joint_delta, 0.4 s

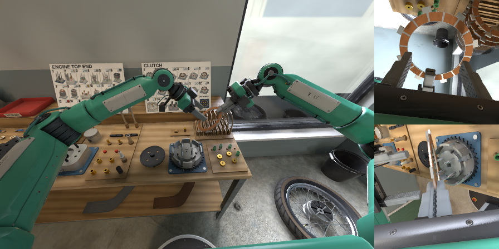R joints 83 56 -69 105 -61 72 48, 568 -178 240, 2 71 -71, -1 -71 -71, 2. L joints 84 22 -71 96 100 -64 -19, 573 -99 236, 0 -71 -70, 100 -2 1, 72. Torso joints 553. Base. Camera 140 -7 545, 76 -5 -65, -7 -100 0

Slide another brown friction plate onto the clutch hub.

R500500500500500500500498 L485474487485483513499500
